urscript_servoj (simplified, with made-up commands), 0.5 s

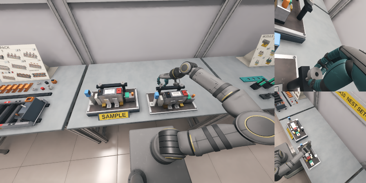R joints 100 53 100 115 -31 51 -38, 430 -65 143, 0 0 -100, 71 71 0, 21, tips 13 21 104, 18 56 106, 3 54 105. Torso joints 519. Base. Head -6 53. Camera 13 151 633, 60 -6 -80, -10 -100 0
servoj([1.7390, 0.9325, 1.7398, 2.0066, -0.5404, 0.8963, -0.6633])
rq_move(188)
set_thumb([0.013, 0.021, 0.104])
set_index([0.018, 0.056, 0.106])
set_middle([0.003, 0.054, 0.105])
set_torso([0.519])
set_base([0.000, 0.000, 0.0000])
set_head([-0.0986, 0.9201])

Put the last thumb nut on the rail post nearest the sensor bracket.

servoj([1.7028, 0.9498, 1.6892, 1.9959, -0.5445, 0.8835, -0.6714])
rq_move(234)
set_thumb([0.015, 0.040, 0.099])
set_index([0.017, 0.042, 0.101])
set_middle([0.003, 0.051, 0.104])
set_base([0.000, 0.000, -0.0001])
